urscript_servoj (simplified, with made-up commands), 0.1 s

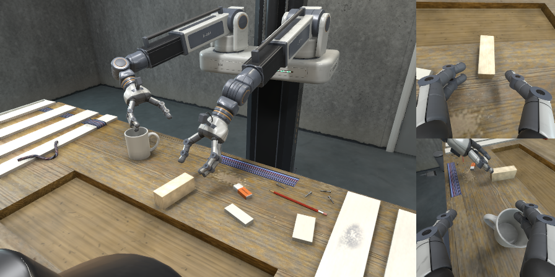R joints 20 79 141 57 -81 -8, 648 -174 122, 33 76 -56, 92 -40 0, 105, tips 0 -62 146, 12 60 147, -12 60 147. L joints -7 77 136 15 -30 72, 760 53 75, 71 -22 -67, -27 -96 3, 70, tips 0 44 146, 12 -43 147, -12 -43 147. Torso joints 660. Camera 1368 447 534, -77 -44 -46, -48 88 -3
right: servoj([0.3509, 1.3739, 0.141, 0.9951, -1.4133, -0.1341])
right: rq_move(42)
right: set_thumb([0.000, -0.062, 0.146])
right: set_index([0.012, 0.060, 0.147])
right: set_middle([-0.012, 0.060, 0.147])
left: servoj([-0.1194, 1.3359, 0.136, 0.2647, -0.5232, 1.2622])
left: rq_move(114)
left: set_thumb([0.000, 0.044, 0.146])
left: set_index([0.012, -0.043, 0.147])
left: set_middle([-0.012, -0.043, 0.147])
set_torso([0.660])

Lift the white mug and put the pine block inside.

right: servoj([0.3546, 1.3745, 0.142, 0.9947, -1.4167, -0.1353])
right: rq_move(41)
right: set_index([0.012, 0.061, 0.147])
right: set_middle([-0.012, 0.061, 0.147])
left: rq_move(113)
left: set_thumb([0.000, 0.045, 0.146])
